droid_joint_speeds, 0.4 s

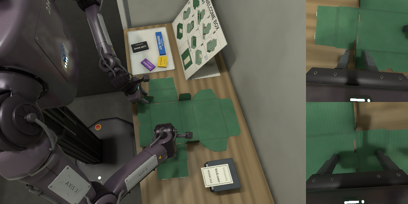R joints 16 31 -54 79 -36 -51 88, 413 -155 817, 19 -1 -98, -4 -100 0, 100. L joints 17 38 -87 105 16 -64 71, 318 73 878, 43 -2 -90, -4 -100 0, 36. Torso joints 945. Base. Camera 322 -374 1775, 3 42 -91, 99 -14 -3

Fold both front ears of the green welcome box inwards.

[0.02, -0.04, -0.02, -0.11, 0.06, 0.06, -0.04, 0.09, 0.07, 0.00, -0.18, -0.01, 0.21, 0.02, -0.06, 0.72, -0.002, 0.000, 0.000, 0.000]
